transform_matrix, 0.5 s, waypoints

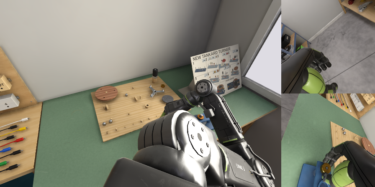R 51 -494 81, 2 2 -100, 93 36 2, 19, tips 11 30 124, 24 64 125, 5 64 125, -10 41 57, -21 41 52. L 221 533 284, 1 0 -100, -71 -71 -1, 41, tips 15 -19 124, 21 -75 125, 4 -75 125, -13 -75 121, -28 -76 109. Base. Head -70 40. Camera 46 -79 595, 26 -72 -64, -94 -34 0
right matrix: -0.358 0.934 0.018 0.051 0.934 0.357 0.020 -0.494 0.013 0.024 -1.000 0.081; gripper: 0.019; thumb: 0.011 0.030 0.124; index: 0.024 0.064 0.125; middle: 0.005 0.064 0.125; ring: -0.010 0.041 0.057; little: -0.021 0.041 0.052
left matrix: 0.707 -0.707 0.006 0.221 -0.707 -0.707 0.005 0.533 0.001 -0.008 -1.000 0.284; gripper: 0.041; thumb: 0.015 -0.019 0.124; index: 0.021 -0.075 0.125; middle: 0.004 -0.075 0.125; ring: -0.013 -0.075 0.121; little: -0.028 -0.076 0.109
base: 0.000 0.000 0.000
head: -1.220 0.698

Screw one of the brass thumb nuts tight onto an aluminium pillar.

right matrix: -0.383 0.924 0.018 0.051 0.924 0.383 0.020 -0.494 0.012 0.025 -1.000 0.081; gripper: 0.004; thumb: 0.019 0.055 0.114; index: 0.022 0.052 0.121; middle: 0.005 0.051 0.120; ring: -0.010 0.042 0.057; little: -0.021 0.041 0.051
left matrix: 0.707 -0.707 0.006 0.221 -0.707 -0.707 0.006 0.533 0.001 -0.008 -1.000 0.284; gripper: 0.040; ring: -0.012 -0.075 0.121; little: -0.028 -0.077 0.109
